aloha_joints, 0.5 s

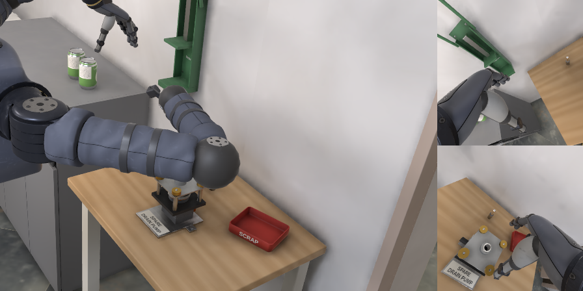R joints 90 53 -96 123 53 -71 75, 506 -161 213, -2 4 -100, 100 6 -2, 96, tips 15 -12 123, 24 105 124, 6 106 125, -10 40 66, -21 39 60. L joints 100 51 -69 122 76 -98 67, 478 181 402, 0 0 -100, -100 0 0, 96, tips 15 12 123, 21 -106 124, 4 -106 125, -13 -107 122, -28 -104 102. Torso joints 787. Camera -302 -1082 958, 61 62 -50, 76 -64 12
[1.752, 0.897, -1.213, 2.133, 1.323, -1.709, 1.167, 1.00, 0.015, 0.012, 0.123, 0.021, -0.106, 0.124, 0.004, -0.106, 0.125, -0.013, -0.107, 0.122, -0.028, -0.104, 0.102, 1.571, 0.920, -1.667, 2.150, 0.929, -1.239, 1.311, 1.00, 0.015, -0.012, 0.123, 0.024, 0.105, 0.124, 0.006, 0.106, 0.125, -0.010, 0.040, 0.066, -0.021, 0.039, 0.060, 0.787]

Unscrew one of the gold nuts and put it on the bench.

[1.751, 0.898, -1.213, 2.134, 1.321, -1.708, 1.168, 1.00, 0.015, 0.012, 0.123, 0.021, -0.106, 0.124, 0.004, -0.106, 0.125, -0.013, -0.107, 0.122, -0.028, -0.104, 0.102, 1.618, 0.882, -1.734, 2.159, 0.902, -1.234, 1.317, 1.00, 0.015, -0.012, 0.123, 0.024, 0.105, 0.124, 0.006, 0.106, 0.125, -0.010, 0.040, 0.067, -0.021, 0.039, 0.060, 0.788]
